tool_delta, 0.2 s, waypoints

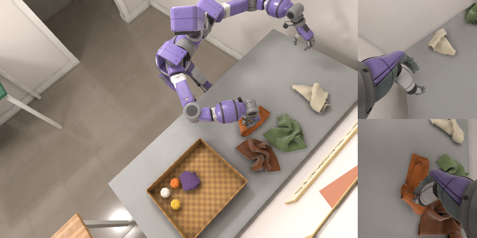R 157 1237 526, -45 88 -17, 82 48 32, 0, tips 15 37 125, 22 53 126, 4 51 126, -13 47 121. L 536 1159 978, 0 100 0, -73 0 68, 52, tips 14 -13 124, 21 -80 125, 4 -80 126, -13 -81 122. Base. Camera 1311, -17 89 42, 98 19 0

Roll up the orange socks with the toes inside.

R500515493511494492500t502518494i498489496m500496498r500500500 L500500500500500500500t500499500i500500500m500501500r500500500
